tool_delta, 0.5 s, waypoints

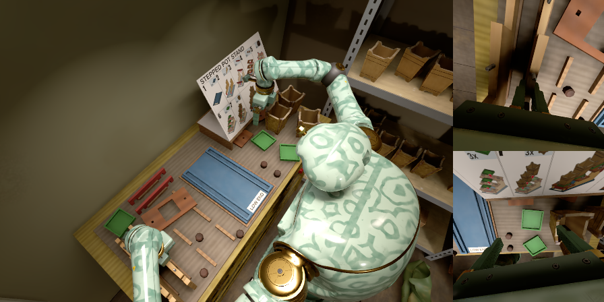R 123 727 699, 0 100 -1, 46 0 89, 110. L -232 842 162, 0 100 0, 61 0 79, 13. Base. Camera 1739, -2 82 57, 100 3 0

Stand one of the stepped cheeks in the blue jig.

L500500488500500500488 B500500500
